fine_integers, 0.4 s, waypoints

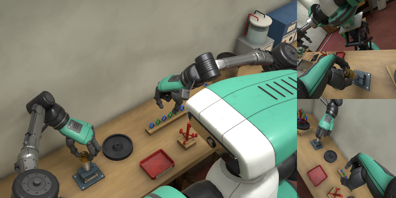R 390 -59 237, 1 0 -100, 92 38 1, 17, tips 15 25 124, 15 69 126, 6 44 75, -10 40 66, -21 39 60. L 473 210 124, -1 0 -100, 73 68 -1, 27, tips 15 -25 125, 24 -67 126, 6 -68 125, -10 -40 66, -22 -39 59. Base. Camera -185 446 1020, 57 -43 -70, -60 -80 -1
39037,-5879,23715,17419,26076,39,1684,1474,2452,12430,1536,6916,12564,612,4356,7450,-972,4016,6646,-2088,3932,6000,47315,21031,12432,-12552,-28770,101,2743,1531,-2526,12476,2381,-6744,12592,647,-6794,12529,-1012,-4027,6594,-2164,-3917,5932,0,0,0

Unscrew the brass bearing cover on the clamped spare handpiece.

39033,-5767,23739,17439,26079,-5,1666,1454,2474,12453,1479,6904,12580,602,4437,7405,-978,4024,6618,-2063,3934,6008,47265,21171,12435,-9101,-30052,-57,1099,1563,-3403,12292,2314,-6073,12480,647,-6311,12527,-994,-4043,6493,-2133,-3952,5895,7,-8,-1
